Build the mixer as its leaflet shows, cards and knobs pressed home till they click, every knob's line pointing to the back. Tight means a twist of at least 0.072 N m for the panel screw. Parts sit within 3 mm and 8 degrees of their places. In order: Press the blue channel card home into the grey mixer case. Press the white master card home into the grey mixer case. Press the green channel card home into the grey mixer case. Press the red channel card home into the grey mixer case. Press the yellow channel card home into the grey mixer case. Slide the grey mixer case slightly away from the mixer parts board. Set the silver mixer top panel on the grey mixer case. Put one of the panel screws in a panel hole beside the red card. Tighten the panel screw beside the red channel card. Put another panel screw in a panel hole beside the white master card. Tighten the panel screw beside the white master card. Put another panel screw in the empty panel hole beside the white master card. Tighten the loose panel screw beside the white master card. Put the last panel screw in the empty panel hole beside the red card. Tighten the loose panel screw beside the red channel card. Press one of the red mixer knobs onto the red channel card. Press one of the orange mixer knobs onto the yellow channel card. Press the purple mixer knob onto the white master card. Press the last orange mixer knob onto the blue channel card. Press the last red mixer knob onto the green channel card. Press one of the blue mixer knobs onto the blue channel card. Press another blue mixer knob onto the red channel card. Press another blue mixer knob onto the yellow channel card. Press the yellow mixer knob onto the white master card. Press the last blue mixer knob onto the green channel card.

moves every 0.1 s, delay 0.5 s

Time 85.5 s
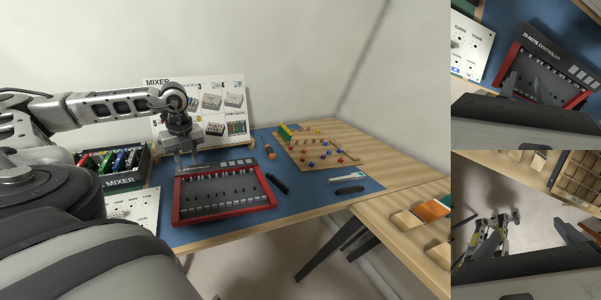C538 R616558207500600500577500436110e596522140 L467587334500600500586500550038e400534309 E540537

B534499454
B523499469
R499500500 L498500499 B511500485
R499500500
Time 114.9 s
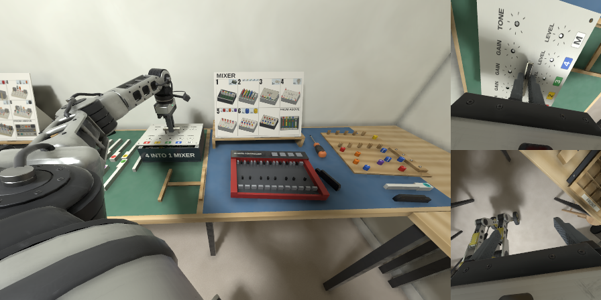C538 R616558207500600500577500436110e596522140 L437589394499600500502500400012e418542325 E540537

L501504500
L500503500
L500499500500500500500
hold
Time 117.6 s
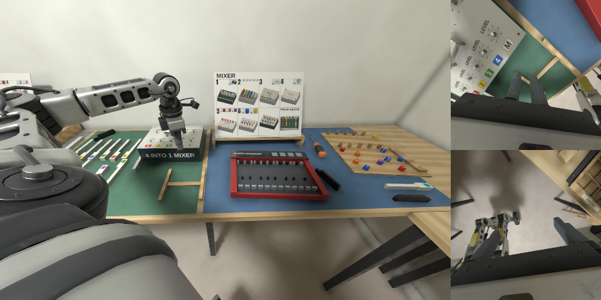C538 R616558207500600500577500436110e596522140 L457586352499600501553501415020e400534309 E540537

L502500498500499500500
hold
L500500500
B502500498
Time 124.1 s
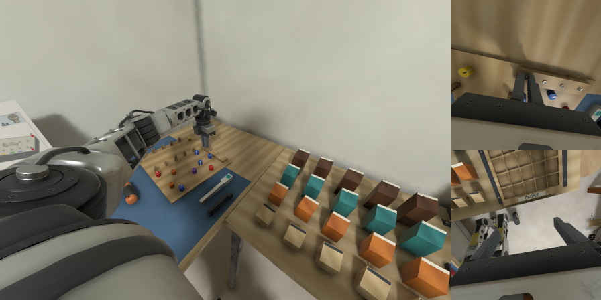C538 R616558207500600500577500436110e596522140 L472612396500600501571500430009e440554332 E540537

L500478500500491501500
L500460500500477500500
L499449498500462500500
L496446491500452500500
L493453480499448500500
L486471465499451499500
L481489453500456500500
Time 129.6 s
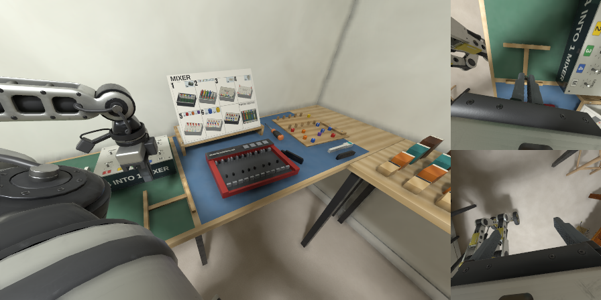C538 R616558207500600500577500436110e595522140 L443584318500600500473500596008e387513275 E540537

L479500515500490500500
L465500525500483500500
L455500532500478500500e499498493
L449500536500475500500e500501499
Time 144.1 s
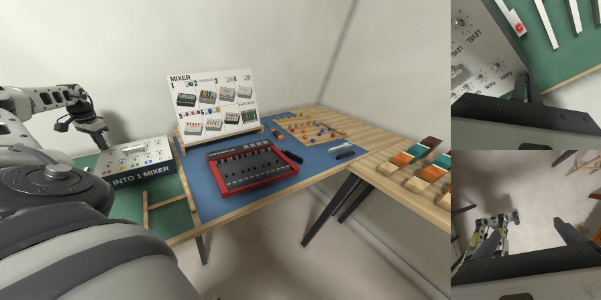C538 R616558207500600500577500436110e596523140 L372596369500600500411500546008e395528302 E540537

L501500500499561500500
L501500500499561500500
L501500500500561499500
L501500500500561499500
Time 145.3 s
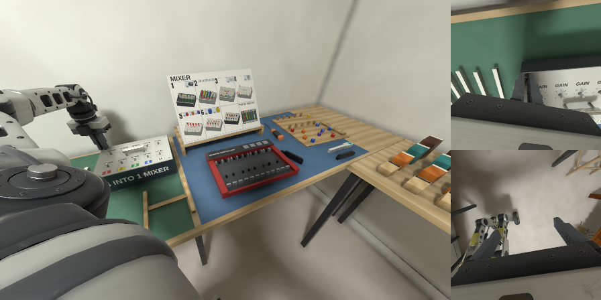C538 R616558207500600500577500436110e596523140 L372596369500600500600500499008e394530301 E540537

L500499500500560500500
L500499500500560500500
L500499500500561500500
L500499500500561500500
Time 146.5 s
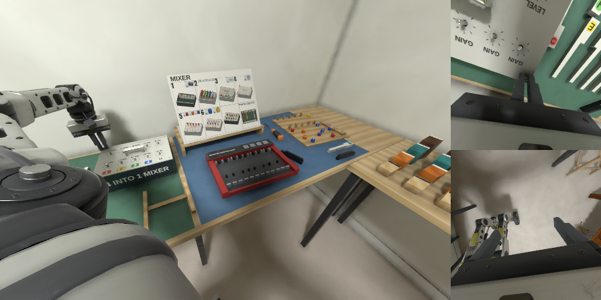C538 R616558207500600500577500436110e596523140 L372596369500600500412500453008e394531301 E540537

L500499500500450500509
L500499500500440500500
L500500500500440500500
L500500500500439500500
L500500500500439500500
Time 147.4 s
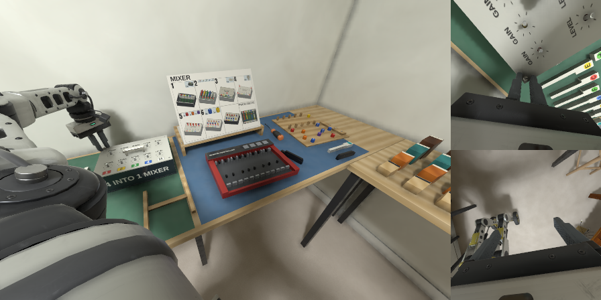C538 R616558207500600500577500436110e596523140 L372596369500600500469500405017e394531301 E540537

L500500500500440500500
L500500500500439500500
L500500500500439500500
L500500500500439500500e499501500
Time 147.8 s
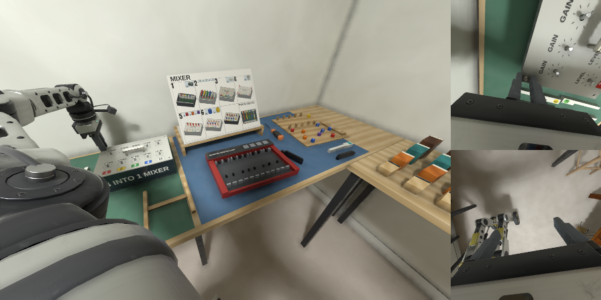C538 R616558207500600500577500436110e596523140 L372596369500600500564500423017e394530302 E540537

L500500500500439500500
L501500500500440500500
L500500500499440500500
L500500500499439500500
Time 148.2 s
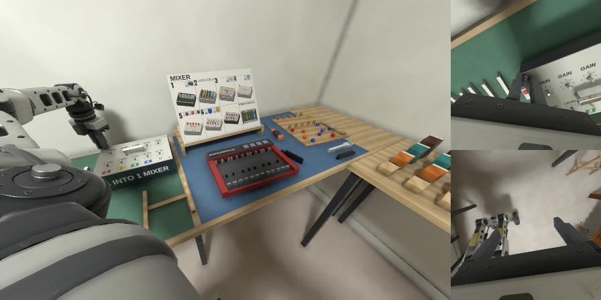C538 R616558207500600500577500436110e596523140 L372595369500600500600500490017e394529302 E540537

L500501500500439500500
L500500500500439500500e499502499
L500499500500439500500
L501500500500439500500
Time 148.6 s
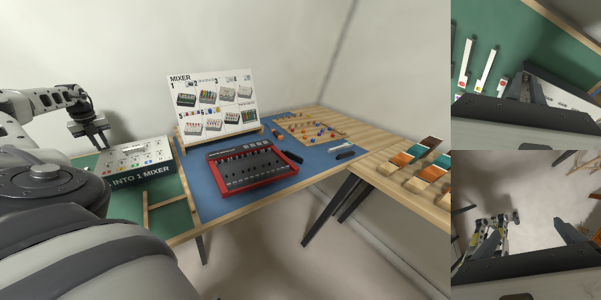C538 R616558207500600500577500436110e596523140 L372596369500600500570500571017e394529301 E540537

L500500500499440500500
L500500500500440500500
L500501500500439500500
L499500500500447500483
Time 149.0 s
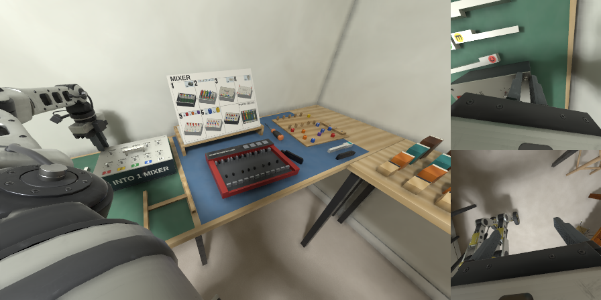C538 R616558207500600500577500436110e596523140 L372595369501600500477500597017e394529302 E540537

L500500500500489500500
L501500500500534500500
L500500500500556500500e499503499
L500500500500560500500
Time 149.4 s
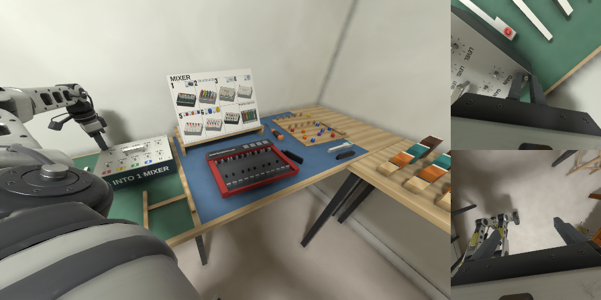C538 R616558207500600500577500436110e596523140 L372596369500600500416500554017e395528302 E540537

L500500500500561500500
L500500500500561500500
L500500500500561500500
L501500500500561500500e499503499
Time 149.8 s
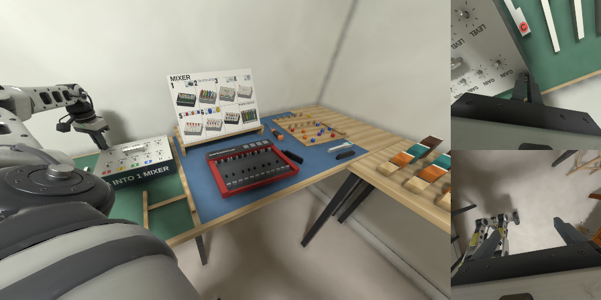C538 R616558207500600500577500436110e596523140 L372596369500600500411500546008e395528302 E540537

L501500500500561500500
L501500500500561500500
L500500500500561500500
L500500500500560500500
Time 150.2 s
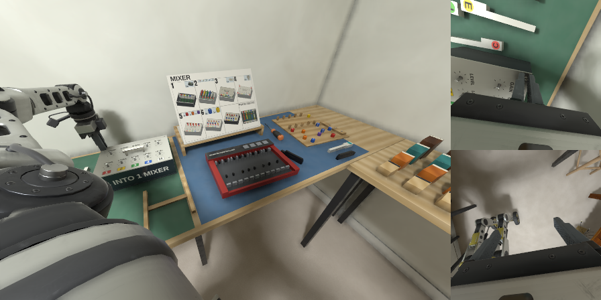C538 R616558207500600500577500436110e596523140 L372596369500600500480500598008e395529302 E540537

L500500500500560500500
L500500500500561500500e499503498
L500500500500561500500
L500500500500561500500
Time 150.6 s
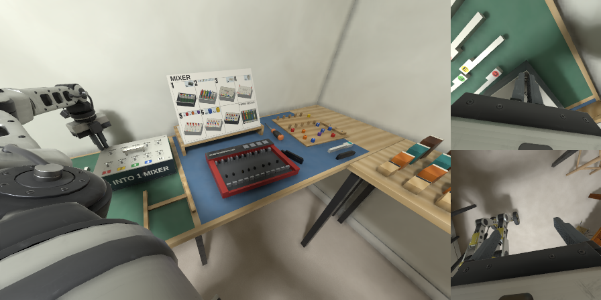C538 R616558207500600500577500436110e596523140 L372596369500600500564500577008e394529302 E540537

L500500500500561500500
L500500500500561500500
L500500500500560500500
L500500500500560500500
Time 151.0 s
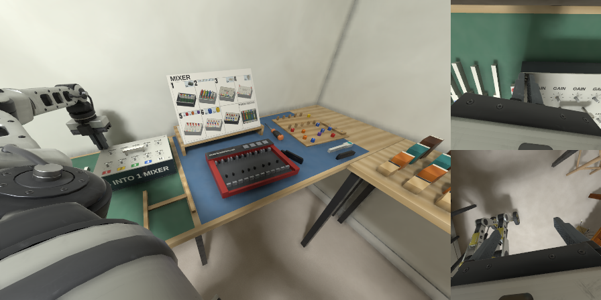C538 R616558207500600500577500436110e596523140 L372596369500600500600500510008e394530302 E540537

L500500500500561500500e499503499
L500499500500561500500
L500499500500561500500
L500499500500561500500
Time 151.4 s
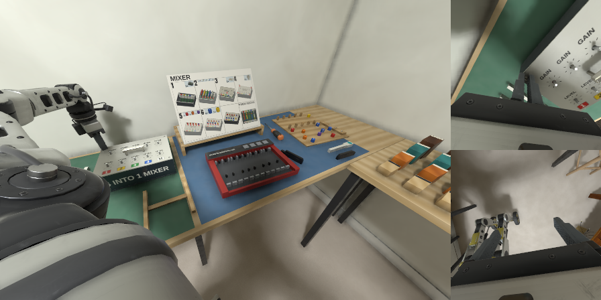C538 R616558207500600500577500436110e596523140 L372596369500600500570500429008e394530302 E540537

L500499500500561500500
L500499500500557500500
L500499500500536500500
hold
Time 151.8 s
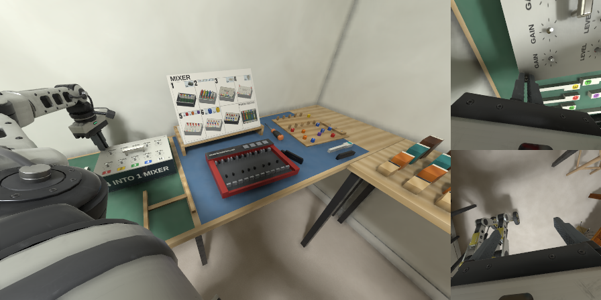C538 R616558207500600500577500436110e596523140 L372596369500600500478500403008e394531301 E540537

L500499500500502500500
hold
hold
L500499500500475500510e499503500
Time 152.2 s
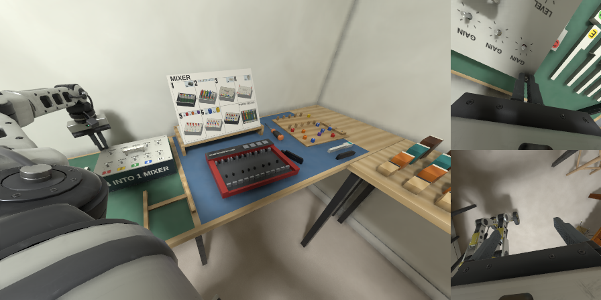C538 R616558207500600500577500436110e596523140 L372596369500600500417500445008e394531301 E540537

L500499500500450500509
L500500500500440500500
L500501500500439500500
L500500500500439500500
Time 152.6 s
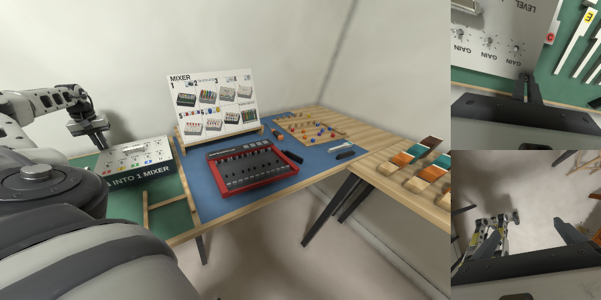C538 R616558207500600500577500436110e596523140 L372596369500600500411500455008e394531301 E540537

L500500500500439500500
L500500500500439500500
L500500500500439500500e499503500
L500500500500439500500
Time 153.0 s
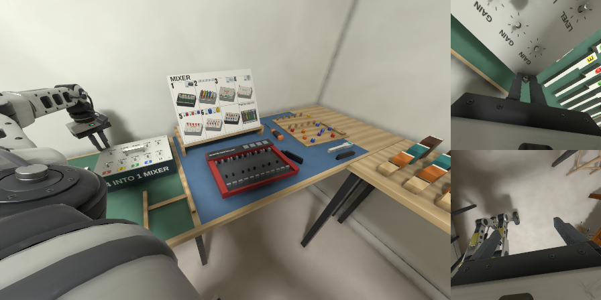C538 R616558207500600500577500436110e596523140 L372596369500600500459500409017e394531301 E540537

L501500500500440500500
L500500499500440500500
L500500500500439500500
L500500500500439500500
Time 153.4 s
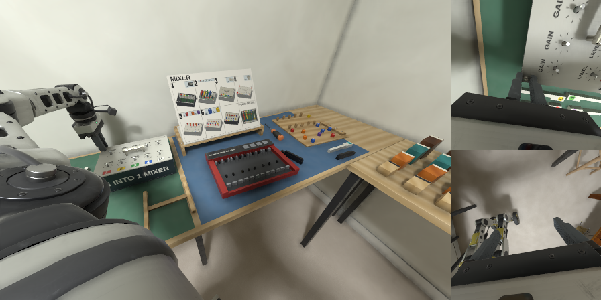C538 R616558207500600500577500436110e596523140 L372596369500600500555500417017e394531301 E540537

L500501500500439500500
L500500500500439500500
L500500500500439500500
L500500500500439500500e499503500
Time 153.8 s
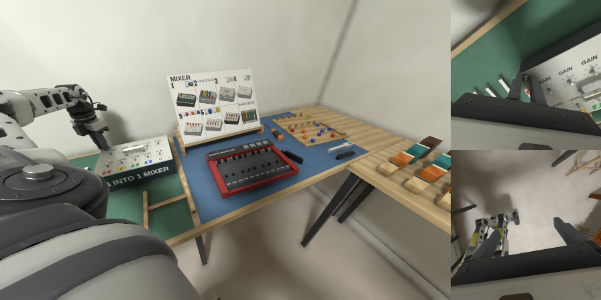C538 R616558207500600500577500436110e596523140 L372596369500600500600500491017e394530301 E540537

L500500500500439500500
L500500500500440500500
L500500500500440500500
L500500500500439500500
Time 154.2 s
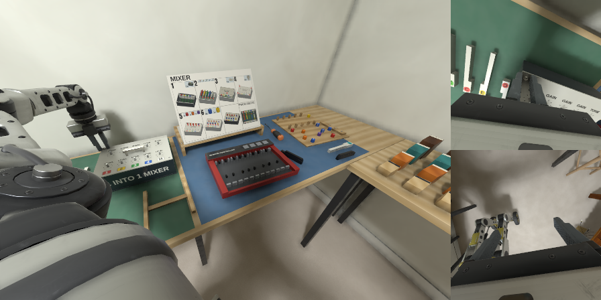C538 R616558207500600500577500436110e596523140 L372596369500600500577500564017e394529302 E540537

L500500500500439500500
L500500500500439500500
L500500500500439500500
L500500500500439500500
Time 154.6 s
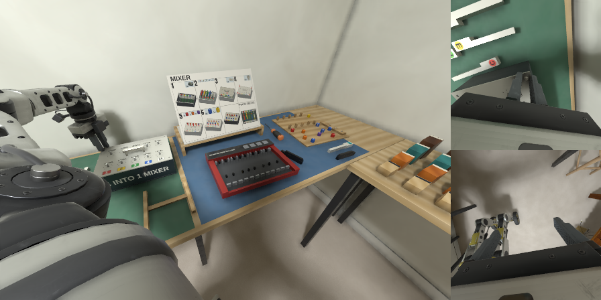C538 R616558207500600500577500436110e596523140 L372596369500600500499500600017e394530302 E540537

L500500500500447500483e500501501
Re499499499 L501500500500489499500
L501500500500534499500
L500500500500556500500
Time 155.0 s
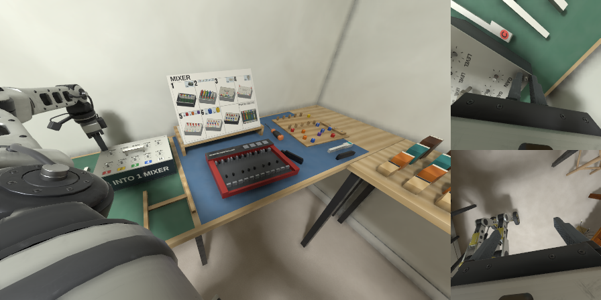C538 R616558207500600500577500436110e596523140 L372596369500600500421500562017e394528302 E540537

L500500500500560500500
L501500500500561500500
L501500500500561500500e499503498
L501500500500561500500
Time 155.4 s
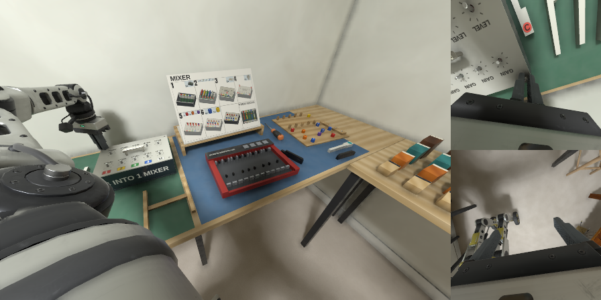C538 R616558207500600500577500436110e596523140 L372596369500600500403500525008e395528302 E540537

L501500500500561500500
L501500500500561500500
L501500500500561500500
L501500500500561500500
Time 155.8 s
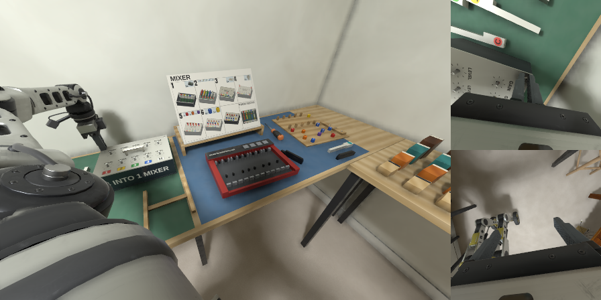C538 R616558207500600500577500436110e596523140 L372596369500600500468500595008e395529302 E540537

L501500499500561500500
L501500499500561500500e498503499
L501500499499561500500
L501500499499561500500
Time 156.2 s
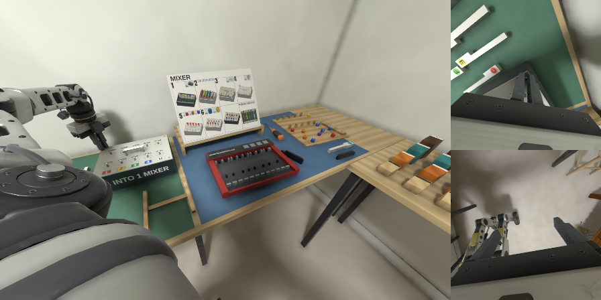C538 R616558207500600500577500436110e596523140 L372596369500600500554500584008e394529302 E540537

L500500499499561499500
L500500499500561499500
L500500499500560500500
L500500499500560500500
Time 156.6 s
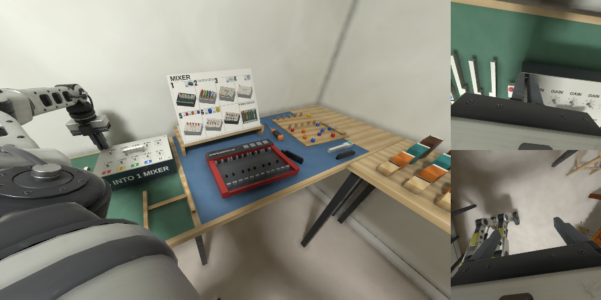C538 R616558207500600500577500436110e596523140 L372596369500600501598500522008e394529301 E540537

L500500499500561500500e498505499
L500500500500561500500
L500500500500561500500
L500500500500561500500
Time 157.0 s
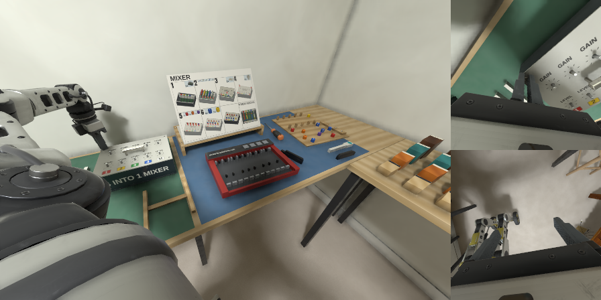C538 R616558207500600500577500436110e596523140 L372596369500600500578500437008e394530302 E540537

L500500500500561500500
L500500500500560500500
L500500500500556500500
L500500500500536500500
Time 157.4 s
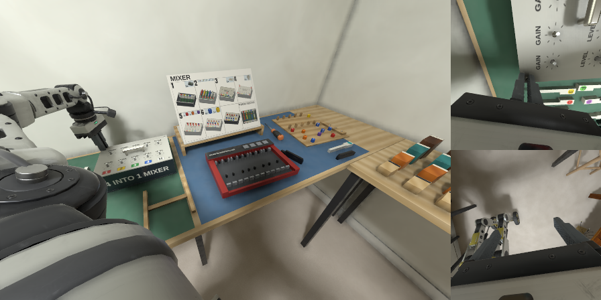C538 R616558207500600500577500436110e596523140 L372596369500600500500500400008e394531301 E540537

L500500500500514500500
hold
hold
L500500500500477500510
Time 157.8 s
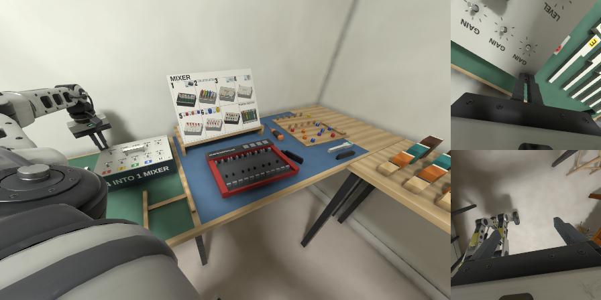C538 R616558207500600500577500436110e596523140 L372596369500600500423500436008e394531301 E540537

L500500500500453500509
L500500500500443500500e499502500
L500500500500443500500
L500500500500443500500
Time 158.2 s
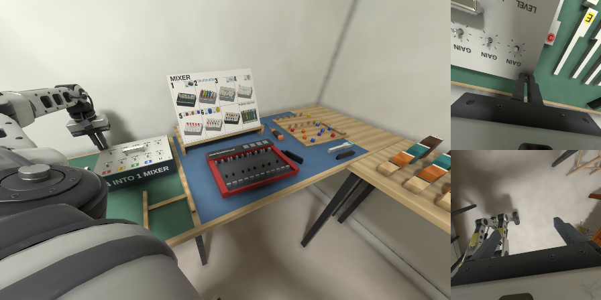C538 R616558207500600500577500436110e596523140 L372596369500600500411500455008e394531301 E540537

L500500500500443500500
L500500500500443500500
L499500500500443500500
L500500500500442500500
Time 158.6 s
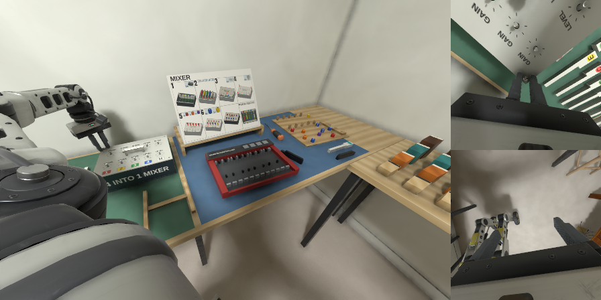C538 R616558207500600500577500436110e596523140 L372596369500600500466500406017e394531301 E540537

L500500500500442500500
L500500500500443500500e499503500
L500500500500443500500
L500500500500443500500
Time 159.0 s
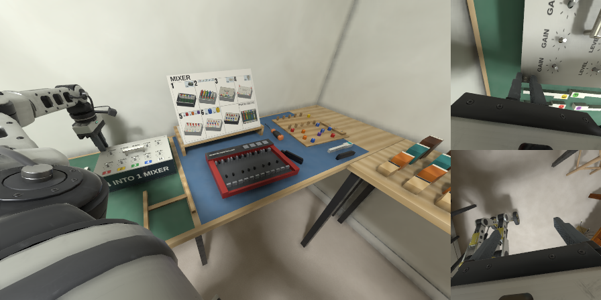C538 R616558207500600500577500436110e596523140 L372596369500600500537500407017e394531301 E540537

L500500500500443500500
L500500500500443500500
L500500500500443500500
L500500500500443500500
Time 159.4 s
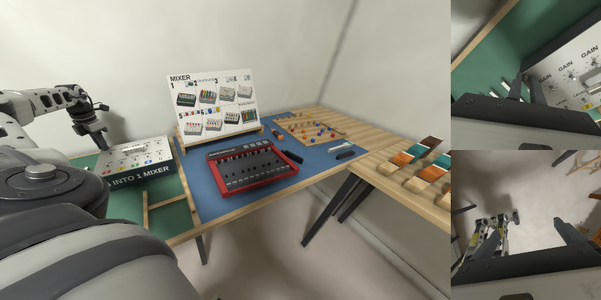C538 R616558207500600500577500436110e596523140 L372596369500600500597500476017e394530301 E540537

L500500500499443500500
L500500500499443500500
L501500501500443500500e500501500
L500500500500442500500
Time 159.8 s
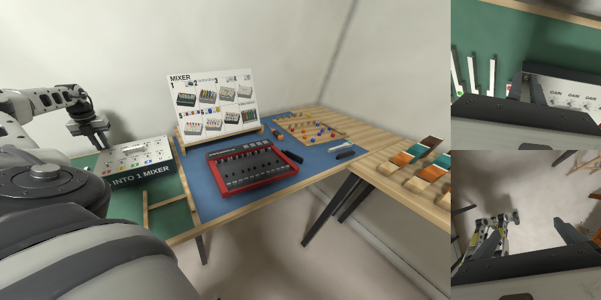C538 R616558207500600500577500436110e596523140 L372596369500600500588500548017e394529301 E540537

L500500500500442500500
L500500500500443500500
L500500500500443500500
L500500500500443500500e499502500
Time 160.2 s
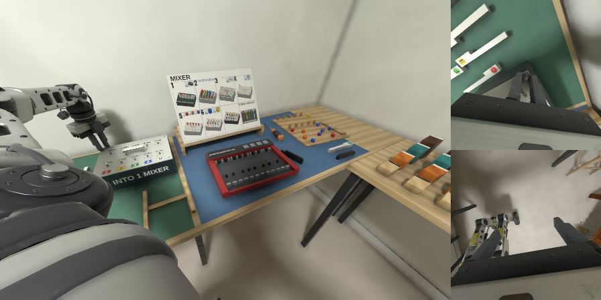C538 R616558207500600500577500436110e596523140 L372596369500600500524500597017e395529302 E540537

L500500500500451500483
L500500500500490500500
L500500500500532500500
L500500500500553500500
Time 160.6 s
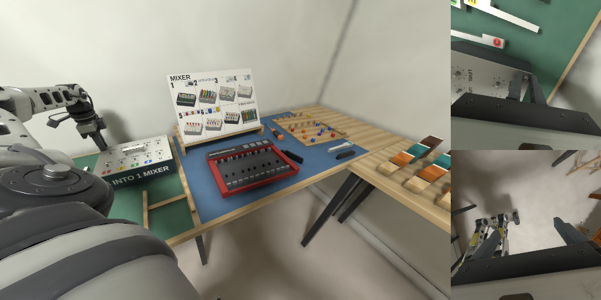C538 R616558207500600500577500436110e596523140 L372596369500600500443500582017e395528302 E540537

L500500500500558500500
L500500500500558500500
L500500500500558500500
L500500500500558500500
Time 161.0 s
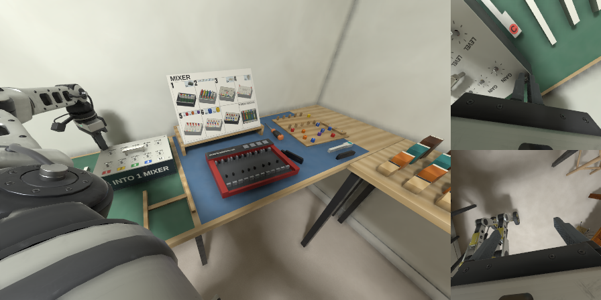C538 R616558207500600500577500436110e596523140 L372596369500600500422500563008e394528302 E540537

L500500500500558500500
L500500500500558500500e499504499
L500500500500558500500
L500500500500558500500
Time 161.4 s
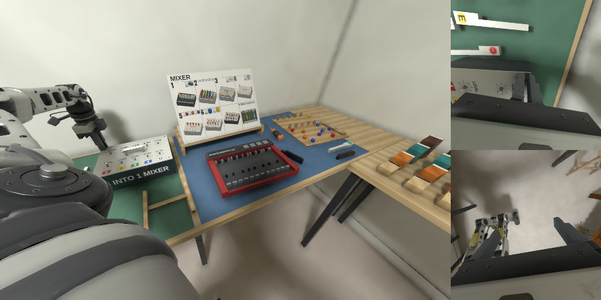C538 R616558207500600500577500436110e596523140 L372596369500600500496500600008e395529302 E540537

L500500500500558500500
L500500500500558500500
L500500500500558500500
L500500500500558500500
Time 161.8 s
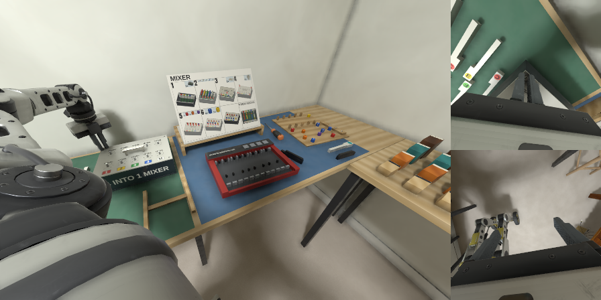C538 R616558207500600500577500436110e596523140 L372596369500600500565500576008e394529302 E540537

L500500500500558500500
L500500500500558500500e498505499
L500500500500558499500
L500500500500558499500
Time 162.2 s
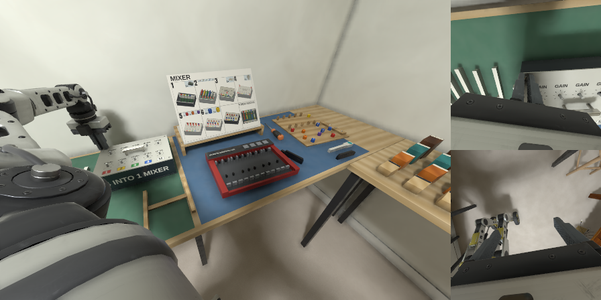C538 R616558207500600500577500436110e596523140 L372596369500600500600500491008e394530302 E540537

L500500500500558500500
L501500500500558500500
L500500500500555500500
L500500500500535500500
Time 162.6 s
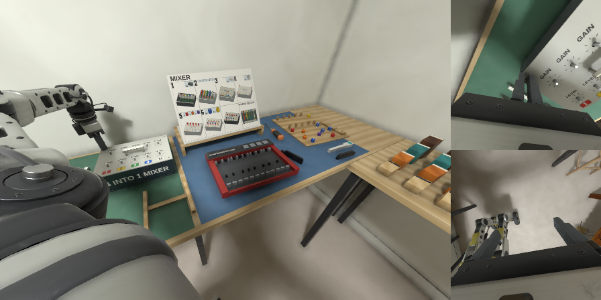C538 R616558207500600500577500436110e596523140 L372596369500600500567500426008e394531301 E540537

L500500500500513500500
hold
hold
L500500500500522500500
